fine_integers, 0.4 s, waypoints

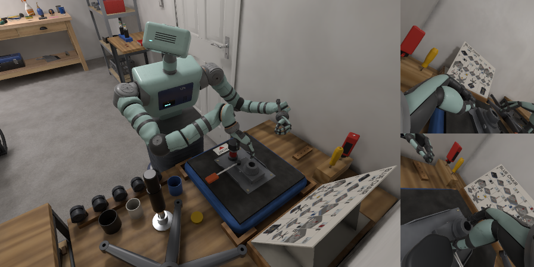R 529 140 172, 0 0 -100, 91 41 0, 62, tips 22 14 108, 18 88 105, 3 90 106. L 516 360 186, 16 -98 -9, -99 -17 0, 0, tips 12 -35 104, 18 -42 105, 4 -41 105. Base. Camera 1040 -335 839, -68 36 -64, 49 87 -3
52913,14044,17231,-17108,-26337,-37,6191,2224,1424,10754,1799,8789,10467,348,8960,10566,51636,36043,18585,13998,-11818,12814,0,1178,-3468,10405,1799,-4193,10504,388,-4128,10474,0,0,0

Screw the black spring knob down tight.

47683,14591,17037,-16394,-26824,20,8060,623,-2439,9668,1803,8923,10380,355,8906,10553,51435,35995,18735,13992,-11825,12828,0,1277,-3691,10317,1734,-3965,10415,328,-4023,10485,25,-35,-14
